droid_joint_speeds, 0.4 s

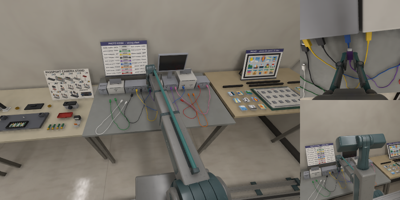R joints -6 90 153 171 -1 -88 10, 838 83 928, 4 -1 -100, -7 -100 0, 16. Torso joints 669. Base. Camera 34 162 1659, 68 -7 -73, -10 -100 0

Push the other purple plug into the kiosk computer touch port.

[-0.06, -0.06, 0.026, 0.026, -0.01, 0.06, -0.01, 1.00, 0.000, 0.000, 0.000, 0.000]
